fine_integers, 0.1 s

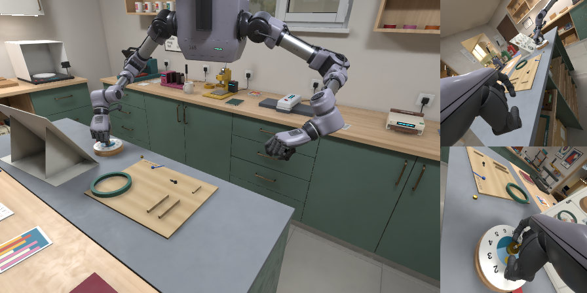R 339 -412 919, 0 -1 -100, 86 51 -1, 17, tips 15 24 108, 23 69 110, 5 43 74, -11 40 66, -27 38 59. L 379 381 1023, 14 -31 -94, -40 85 -34, 10, tips 15 -29 108, 22 -64 109, 5 -44 74, -11 -40 66, -27 -38 59. Base. Camera 1157 434 1453, -84 -28 -46, -33 94 2
33872,-41174,91918,15479,27318,-192,1725,1498,2401,10796,2290,6907,10983,500,4345,7399,-1129,3985,6591,-2711,3787,5900,37935,38064,102261,-6535,29544,-5145,977,1517,-2901,10844,2241,-6376,10938,500,-4380,7377,-1130,-4009,6649,-2703,-3751,5909,0,0,0

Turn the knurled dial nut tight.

33999,-41106,92018,9613,29966,-63,1752,1481,2366,10790,2259,6965,10936,500,4346,7410,-1139,3984,6601,-2711,3784,5966,37961,38084,102290,-6536,29540,-5132,986,1515,-2929,10848,2232,-6314,10929,500,-4380,7368,-1133,-3930,6600,-2701,-3752,5901,4,-1,0
